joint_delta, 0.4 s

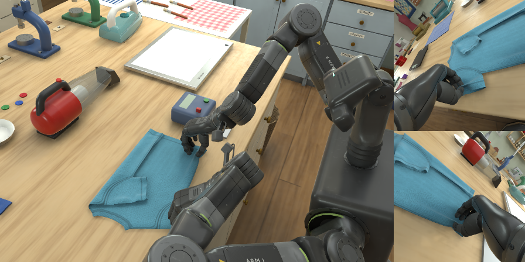R joints 142 21 -124 122 -105 58 -79, 471 -49 896, 1 0 -100, 100 5 1, 12, tips 15 32 125, 21 58 126, 4 58 125, -12 61 121, -28 59 110. L joints 125 43 -102 143 74 -101 124, 382 173 894, 2 1 -100, -89 -46 -2, 0, tips 16 -44 120, 20 -59 123, 4 -58 123, -13 -58 121, -28 -60 109. Torso joints 169. Camera 185 659 1649, 28 -70 -66, -90 -43 7

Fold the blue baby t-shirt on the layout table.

R494495496493494500498488t500509500i500491500m500492500r500494500l501490500 L497504496496494503494500t502483492i500513496m500506498r500503500l501503500
